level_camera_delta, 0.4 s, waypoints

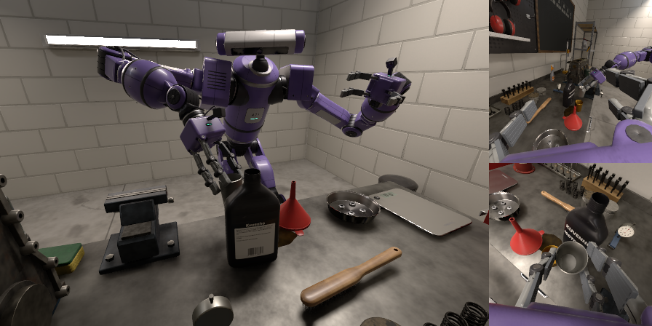R -42 231 497, 51 72 -48, -69 0 -73, 54. L 364 47 688, -77 7 -64, -63 -29 72, 128. Camera 397, 0 36 93, 100 1 0

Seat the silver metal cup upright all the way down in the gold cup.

R545514523491492491490 L500501500
